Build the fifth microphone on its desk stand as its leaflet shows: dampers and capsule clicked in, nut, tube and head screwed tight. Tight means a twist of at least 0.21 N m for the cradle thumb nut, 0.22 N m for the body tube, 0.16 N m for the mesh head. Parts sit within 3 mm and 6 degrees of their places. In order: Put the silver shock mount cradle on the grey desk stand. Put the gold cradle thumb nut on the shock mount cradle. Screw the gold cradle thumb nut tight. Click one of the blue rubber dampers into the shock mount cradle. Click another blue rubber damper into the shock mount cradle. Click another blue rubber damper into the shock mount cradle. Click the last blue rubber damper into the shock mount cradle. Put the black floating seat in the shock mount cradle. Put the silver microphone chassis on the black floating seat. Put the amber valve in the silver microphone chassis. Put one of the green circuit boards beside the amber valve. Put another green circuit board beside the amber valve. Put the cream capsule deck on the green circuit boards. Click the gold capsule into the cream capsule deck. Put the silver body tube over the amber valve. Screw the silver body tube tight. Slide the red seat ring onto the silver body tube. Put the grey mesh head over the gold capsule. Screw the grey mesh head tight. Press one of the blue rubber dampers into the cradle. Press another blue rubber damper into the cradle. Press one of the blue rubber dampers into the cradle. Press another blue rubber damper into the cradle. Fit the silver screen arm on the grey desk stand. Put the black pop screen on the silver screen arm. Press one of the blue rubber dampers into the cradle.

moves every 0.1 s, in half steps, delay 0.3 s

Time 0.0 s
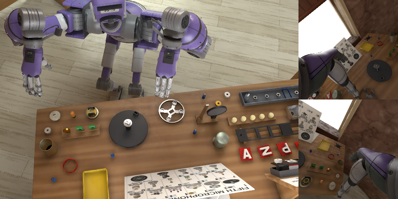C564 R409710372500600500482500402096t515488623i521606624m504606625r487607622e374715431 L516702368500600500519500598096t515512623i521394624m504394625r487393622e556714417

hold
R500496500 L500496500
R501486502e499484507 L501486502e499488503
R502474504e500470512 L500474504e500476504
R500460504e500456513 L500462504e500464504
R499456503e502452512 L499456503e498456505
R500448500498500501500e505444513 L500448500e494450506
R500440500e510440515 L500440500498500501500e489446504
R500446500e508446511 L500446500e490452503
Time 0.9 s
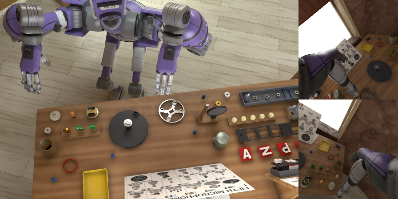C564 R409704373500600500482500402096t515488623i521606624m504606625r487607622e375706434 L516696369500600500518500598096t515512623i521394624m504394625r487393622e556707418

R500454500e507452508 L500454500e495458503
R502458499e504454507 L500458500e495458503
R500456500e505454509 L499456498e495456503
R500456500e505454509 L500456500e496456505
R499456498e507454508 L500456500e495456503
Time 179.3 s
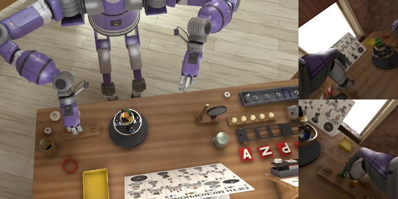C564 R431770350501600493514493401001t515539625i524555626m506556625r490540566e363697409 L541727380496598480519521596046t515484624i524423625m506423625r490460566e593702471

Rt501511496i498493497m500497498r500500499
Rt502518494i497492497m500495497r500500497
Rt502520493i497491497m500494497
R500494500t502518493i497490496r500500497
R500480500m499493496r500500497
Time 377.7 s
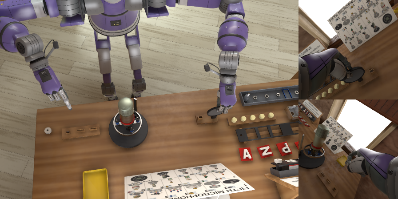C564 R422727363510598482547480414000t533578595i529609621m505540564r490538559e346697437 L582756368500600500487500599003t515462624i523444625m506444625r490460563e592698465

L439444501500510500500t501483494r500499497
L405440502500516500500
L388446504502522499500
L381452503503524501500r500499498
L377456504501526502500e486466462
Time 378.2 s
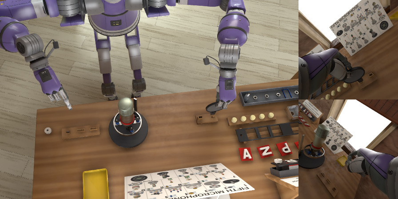C564 R422727363510598482547480414000t533578595i529609621m505540564r490538559e346697437 L577744368500600499491501600003t515462624i524444625m506444625r490459559e592694466

L377456504501528502500e481460458
L379456504501528502500
L375456505500530500500
L377454504500530500500
L378456503501528502500e462456443
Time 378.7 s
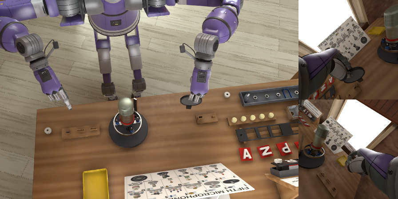C564 R422728363510598482547480414000t533578595i529609621m505540564r490538559e346697437 L543731369500600500515500599003t515462624i523444625m506444625r490458556e588685454

L377456504501526502500e454452441
L379456504501524502500e450456441
L388460504501520502500e447462445
L403464503501516502500e449466453
L428474501498510501500e459474467
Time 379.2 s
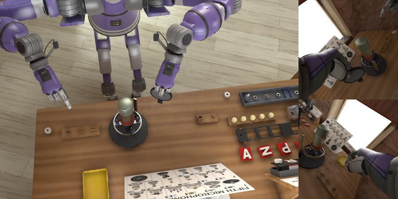C564 R422727363510598482547480414000t533578595i529609621m505540564r490538559e346697437 L515720370501600500537500593003t515462624i523444625m506444625r490458556e580676442

L457484501498506501500
L482492501
hold
hold
hold
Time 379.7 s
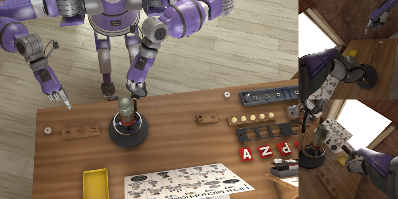C564 R422728363510598482547480414000t533578595i529609621m505540564r490538559e346697437 L493712370500600500548499588003t515462624i523444625m506444625r490458556e568669431

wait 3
L498504501500502500500
L496508502
L497510504499504498500
L497510504497504499500
L496510502497504499500
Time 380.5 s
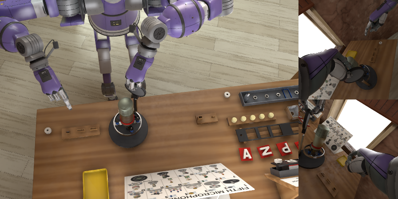C564 R422727363510598482547480414000t533578595i529609621m505540564r490538559e346697437 L492712370500600500549500587003t515462624i523444625m506444625r490458556e568669431

L498512501
L498512501500502500500
L500512500
L500512500
L500512500
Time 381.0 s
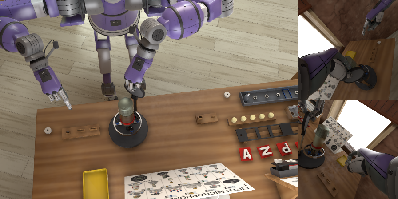C564 R422727363510598482547480414000t533578595i529609621m505540564r490538559e346697437 L492715371501600499551501586003t515462624i523444625m506444625r490458556e569670431

L500512500
L500512500
L500512500
L500512500
L500510500
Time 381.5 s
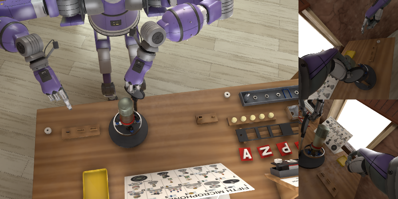C564 R422727363510598482547480414000t533578595i529609621m505540564r490538559e346697437 L491718371501600499552501586003t515462624i523444625m506444625r490458556e569672430

L500500500
hold
hold
hold
hold
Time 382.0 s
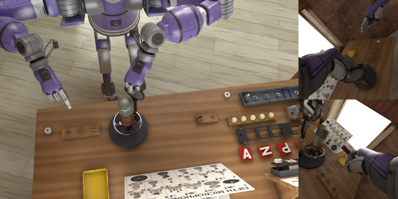C564 R422727363510598482547480414000t533578595i529609621m505540564r490538559e346697437 L491719371500600499552501586003t515462624i523444625m506445625r490458556e569672430

hold
L503500496
L504500495
hold
hold
hold
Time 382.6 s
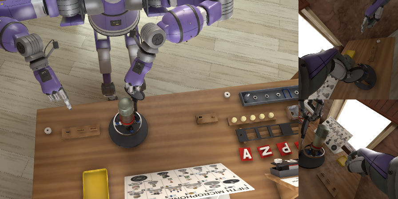C564 R422727363510598482547480414000t533578595i529609621m505540564r490538559e346697437 L492719370501600499552501586003t515462624i523444625m506445625r490458556e569672430

hold
hold
L500500500501500497500
L500500500500500496500
hold
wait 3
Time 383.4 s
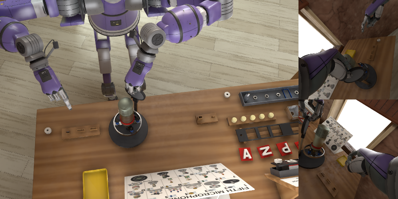C564 R422727363510598482547480414000t533578595i529609621m505540564r490538559e346697437 L492719370502600499552500586003t515462624i523444625m506445625r490458556e569672430

hold
Lt500491497i499504499m500504498
Lt500501500i500501500m500501500
Li500499500m500499500
Lt500501500i500498500m500499500
Lt500501500i500497500m500498500
Lt500502500i500497500m500497500
Lt500507500i500494500m500493500r500501504
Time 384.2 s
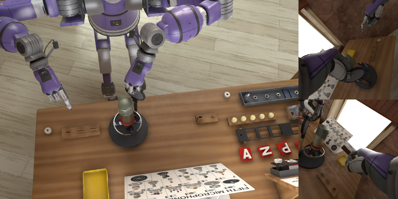C564 R422727363510598482547480414000t533578595i529609621m505540564r490538559e346697437 L492719370502600499552500586007t515464625i524442625m506443626r490458556e569672430

Lt500506500i500496500r500501505
Li500497500r500500506
Lr500501506
hold
Lr500501503
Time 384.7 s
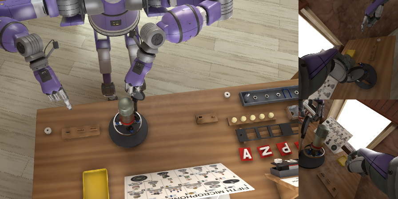C564 R422727363510598482547480414000t533578595i529609621m505540564r490538559e346697437 L492719370502600499552500586019t515471625i524437625m506436626r490459561e569672430

hold
Lr500500501
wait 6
Lt500494499i500504500m500506499
Lt500494499
Lt500495500i500504500m500506500
Lt500497500i500505500m500505500
Lt500497500m500505500
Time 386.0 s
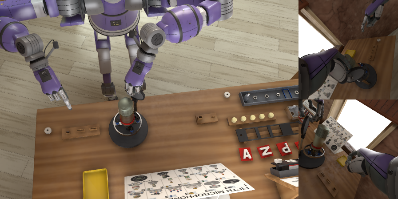C564 R422727363510598482547480414000t533578595i529609621m505540564r490538559e346697437 L492719370502600499552500586018t515470624i524437625m506437626r490460566e569672430

Lt500496500i500505500m500505500
Lt500501500i500505500m500501500
Lt501496499i500502499m500502499
Lt501489496i499503498m500504497r500500498
L500502500t502482493i498505497m499507496r500500497
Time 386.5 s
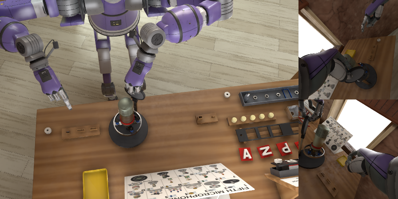C564 R422727363510598482547480414000t533578595i529609621m505540564r490538559e346697437 L492719370502600499552500586006t515465625i524443626m506445626r490460566e569672430

Lt502483494i498507497m499507496
Lm499508496r500500497
Li499508497r500500497
hold
Lr500500497
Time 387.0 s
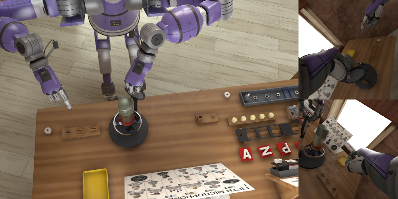C564 R422727363510598482547480414000t533578595i529609621m505540564r490538559e346697437 L492719370502600499552500586003t515463624i523444625m506445625r490460563e569672430

L502500499499498503500
L506500499498496505500r500499497
L509500500499496507500
L504500500
Lr500499499
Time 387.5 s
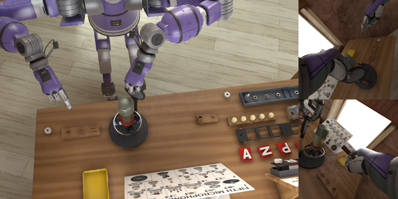C564 R422727363510598482547480414000t533578595i529609621m505540564r490538559e346697437 L492719370502600499551500586003t515463624i524444625m506445625r490460559e569672430

hold
hold
Lr500499499
hold
hold
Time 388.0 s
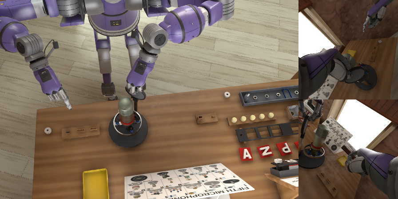C564 R422727363510598482547480414000t533578595i529609621m505540564r490538559e346697437 L493719370499600498550502587003t515463624i524444625m506445625r490457556e571673431

L499500498498502501500
L501500497497504504500
hold
hold
hold
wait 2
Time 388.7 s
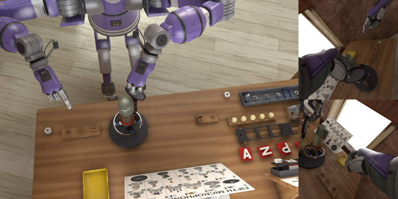C564 R422727363510598482547480414000t533578595i529609621m505540564r490538559e346697437 L493719370497600497551504586003t515463624i524444625m506445625r490457556e571674431

Lt500492498i499504499m500504499
Lt500501500i500501500m500501500
Li500499500m500499500
Lt500501500i500498500m500498500
Lt500501500i500497500m500497500
Lt500502500i500497500m500497500
Lt500506500i500494500m500493500r500501504
Lt500504500r500502506
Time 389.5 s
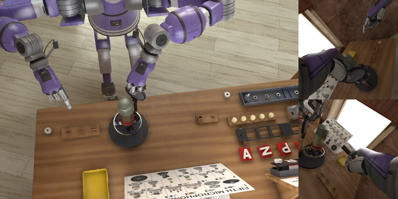C564 R422727363510598482547480414000t533578595i529609621m505540564r490538559e346697437 L493719370497600497551504586007t515465624i524443625m506444625r490457556e571674431

Lt500503500r500503507
Lr500501505
Lr500500504
hold
Lr500500502
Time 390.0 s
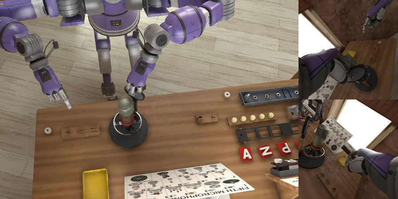C564 R422727363510598482547480414000t533578595i529609621m505540564r490538559e346697437 L493719370497600497551504586018t515470624i524437625m506436625r490459561e571674431

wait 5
Lt500496500i500505500m500505500
hold
Lt500496500i500505500m500506500
Lt500496500i500505500m500506500
Li500505500m500506500
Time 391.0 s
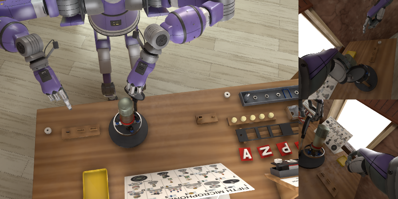C564 R422727363510598482547480414000t533578595i529609621m505540564r490538559e346697437 L493719370497600497551504586015t515469624i524439625m506438626r490460566e571674431

Lt500496500i500505500m500506500
Lt500499500i499502500m500501499
Lt501492498i499503499m500503498r500500499
Lt502486495i498505497m499505496r500500497
Lt502482493i498508496m499508495
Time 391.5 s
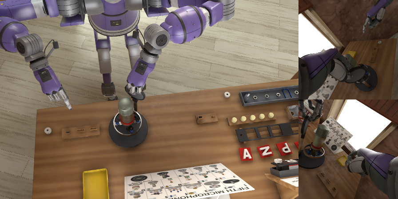C564 R422727363510598482547480414000t533578595i529609621m505540564r490538559e346697437 L493719370497600497551504586006t515466625i524445626m506446626r490460566e571674431

Lm499508496r500500497
Li498509497m499509496r500500497
hold
Lm500509496r500500497
hold
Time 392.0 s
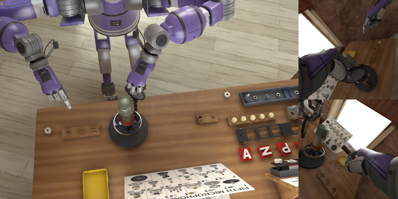C564 R422727363510598482547480414000t533578595i529609621m505540564r490538559e346697437 L493719370497600497551504586003t515463624i523445625m506446625r490460563e571674431

Lr500499497
hold
L500500500498502501500
L502500499497504504500r500499498
L502500499497502504500
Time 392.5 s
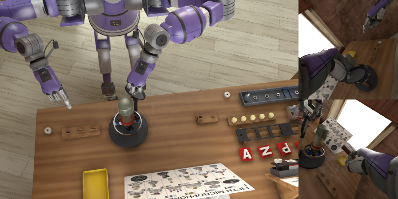C564 R422727363510598482547480414000t533578595i529609621m505540564r490538559e346697437 L493719370497600497551504586003t515464624i523445625m507446625r490459559e571674431

hold
hold
hold
hold
hold
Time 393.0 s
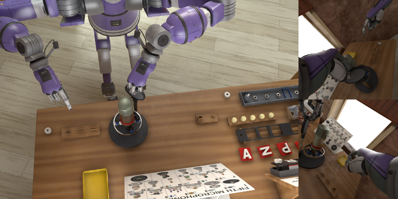C564 R422727363510598482547480414000t533578595i529609621m505540564r490538559e346697437 L493719369495600496552506585003t515464624i523445625m507446625r490458556e572675432

L502500499
L502500499498498501500
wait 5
Lt500492497i500504498m499504498
Lt501500500i500501500m500501500
Lt500501500i500499500m500499500
Lt500501500i499498500m500498500
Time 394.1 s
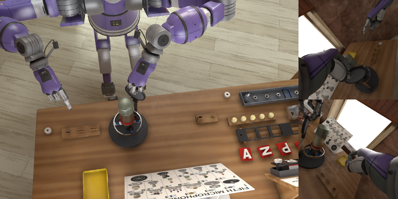C564 R422727363510598482547480414000t533578595i529609621m505540564r490538559e346697437 L493719369495600495551507585003t515464624i523445625m507446625r490458556e573675432

Lt500501500i499497500m500497500
Lt500502500i500497500m500497500
Lt500506500i500493500m500492500r500501504
Lt500504500i501494500r500502506
Lr500502507
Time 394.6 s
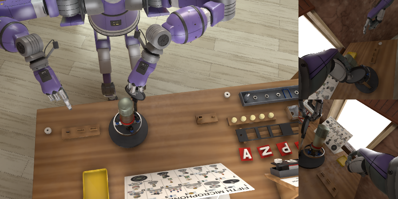C564 R422727363510598482547480414000t533578595i529609621m505540564r490538559e346697437 L493719369495600495551507585008t515466624i523442625m507443626r490458556e573675432

Lr500501506
hold
hold
Lr500500501
hold
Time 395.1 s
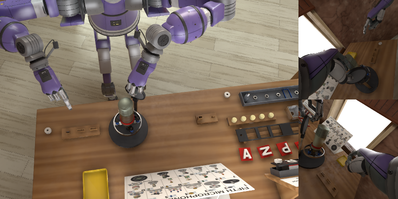C564 R422727363510598482547480414000t533578595i529609621m505540564r490538559e346697437 L493719369495600495551507585020t515471624i524436626m507436626r490460564e573675432

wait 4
Lt500496500i500506500m499506500
hold
Lt500496501i500506500m500506500
Lt500496501i500506500m500506500
Lt500496500i500506500m500506500
Lt500493500i500506500m500506500
Lt500494498i499503499m500502499
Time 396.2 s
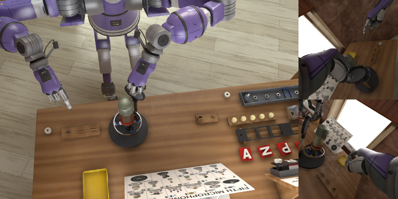C564 R422727363510598482547480414000t533578595i529609621m505540564r490538559e346697437 L493719369495600495551507585011t515467624i524442626m506441626r490460566e573675432

Lt501487496i498505498m500504497r500499498
Lt502481492i498507496m499507495r500500497
Lt502481493i498509496m499508495r500500497
Lt502481493i498510496m499510495r500500497
Lr500500497
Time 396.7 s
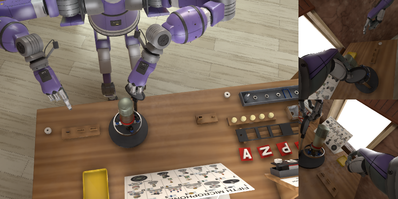C564 R422727363510598482547480414000t533578595i529609621m505540564r490538559e346697437 L493719369495600495551507585004t515465625i524446626m506445626r490460565e573675432

hold
Lr500499497
hold
Lt501490497i499505498m500505498r500500499
Lt500499500i500501500m500501500r500501502
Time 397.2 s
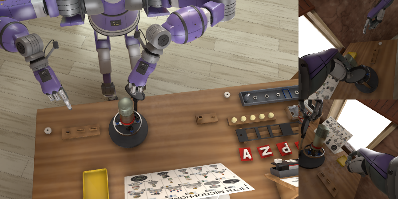C564 R422727363510598482547480414000t533578595i529609621m505540564r490538559e346697437 L493719369495600495551507585003t515463624i524446626m506446625r490460560e573675432

Lt500501500i500499500m500499500
Lt500501500i500498500m500498500
Lt500501499i500498499m500498499
Lt500502500i500497500m500497500
Lt500507500i500492500m500492500r500500502
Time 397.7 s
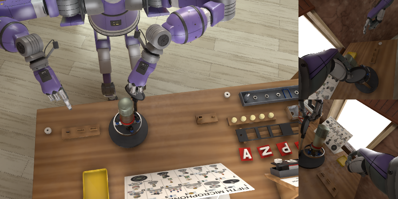C564 R422727363510598482547480414000t533578595i529609621m505540564r490538559e346697437 L493719369495600495551507585007t515466625i524444626m506444626r490460560e573675432

Lt500505500m500493500r500500504
Lr500500504
Lr500500503
Lr500500502
hold
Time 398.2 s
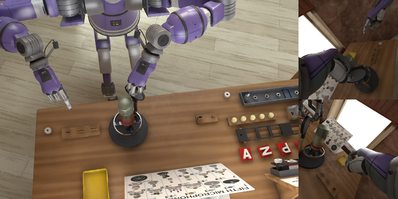C564 R422727363510598482547480414000t533578595i529609621m505540564r490538559e346697437 L493719369495600495551507585020t515471625i524436626m506436625r490460564e573675432

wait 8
R523506488 L511478503500498500500t500505500i500495500m500495500
R550512475 L526460506498496501500t500507500i500493500m500492500
R581518460 L565474515494488501500e538502552
R597520452500498500500 L602508524492480502500m500497500e560524581
R605524447501490502500 L623530529490474503500
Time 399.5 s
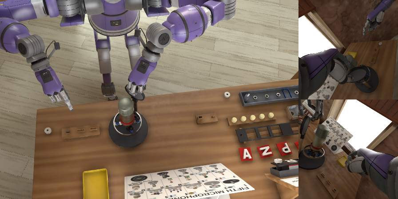C564 R425728361510598482547480414000t533578595i529609621m505540564r490538559e347696435 L495716370495600495551507586025t515473625i524433626m506433625r490460566e573675433

R602524449504478503500 L625538529490470503500
R586520453507458505500e569480426 L621542530490470503500
R568516461509440509500 L616542528489474501500
R556512465508430511500 L598536526491480500500
R552512469508428511500 L572526520496488500500
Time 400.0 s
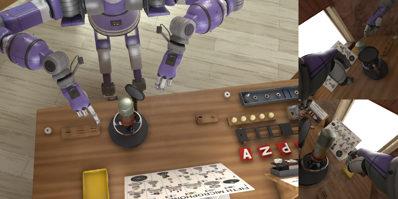C564 R449734349510599486556483419000t533578595i529609621m505540564r490538559e362689412 L522720376495599486532515594035t515478624i524429626m506428625r490460566e587683453

R550514470507428512500 L539514508
R549518473505428513500
R550524475504428516500 L502500499
R550530475502426517500
R547542477500428516500e627524461 L500500500500498500500
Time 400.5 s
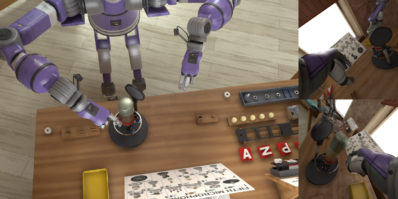C564 R463738341504600499594496466000t533578595i529609621m505540564r490538559e379690397 L541727381496598480520521596035t515478624i524429626m506428625r490460566e593695473

R540554481497434515500e625524470
R524558489497454511500e585526485
R509548495497480504500e537524493
R499528498
R497510499498500501500
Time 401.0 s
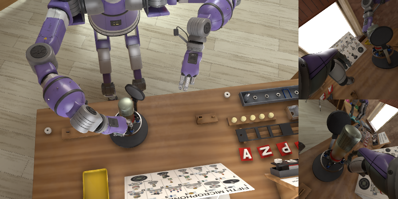C564 R475749336490600498595510530000t533578595i529609621m505540564r490538559e414699384 L541727380496598480519521596035t515478624i524429626m506428625r490460566e593695473

R499502498
hold
hold
hold
hold
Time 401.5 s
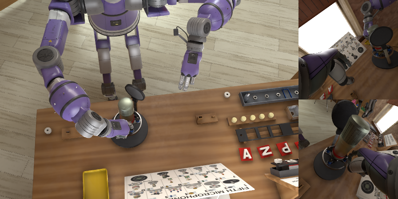C564 R475753336490599497594511532000t533578595i529609621m505540564r490538559e414700384 L541727380496598480519521596035t515478624i524429626m506428625r490460566e593695473

hold
R498500501
R496502502
hold
R500502500
R500502500
hold
R500502500
R500502500
